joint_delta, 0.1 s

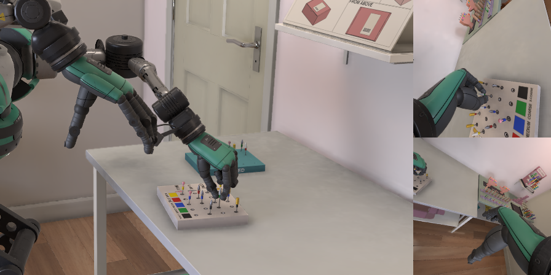R joints 69 130 -32 123 119 -65 9, 370 -419 293, 0 0 -100, 100 0 0, 96, tips 15 -12 123, 21 106 124, 4 106 125, -13 107 122, -28 104 102. L joints 104 23 -98 98 51 -64 50, 582 -32 55, 16 18 -97, -84 54 -4, 0, tips 15 -38 124, 16 -56 125, 7 -43 73, -10 -41 65, -21 -39 58. Torso joints 160. Camera 437 -1421 614, 8 95 -30, 100 -7 4

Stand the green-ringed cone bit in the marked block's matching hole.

L492499497497490505504500t500499499i500501500m500500501r500501500l500500500
